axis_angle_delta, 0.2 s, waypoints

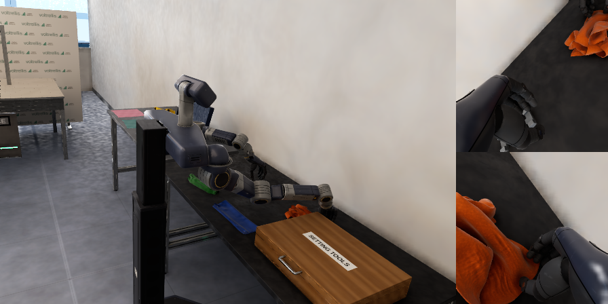R 718 -177 865, 0 0 -100, 87 49 0, 32, tips 15 24 124, 21 70 125, 4 70 125, -12 71 121, -27 73 110. L 513 151 983, -1 0 -100, -99 14 1, 32, tips 15 -24 124, 21 -70 125, 4 -71 126, -13 -71 122, -27 -73 110. Base. Camera -475 -1376 1799, 43 83 -35, 90 -43 8

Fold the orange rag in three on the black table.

right position: -0.1 0.0 -0.4; rotation: -0.17 0.95 0.28 0.1; gripper: 3.2; thumb: 0.0 0.0 0.0; index: 0.0 0.0 0.0; middle: 0.0 0.0 0.0; ring: 0.0 0.0 0.0; little: 0.0 0.0 0.0
left position: 0.1 0.0 0.0; rotation: 0.07 0.40 0.91 0.6; gripper: 3.2; thumb: 0.0 0.0 0.0; index: 0.0 0.0 0.0; middle: 0.0 0.0 0.0; ring: 0.0 0.0 0.0; little: 0.0 0.0 0.0
base: 0.0 0.0 0.0
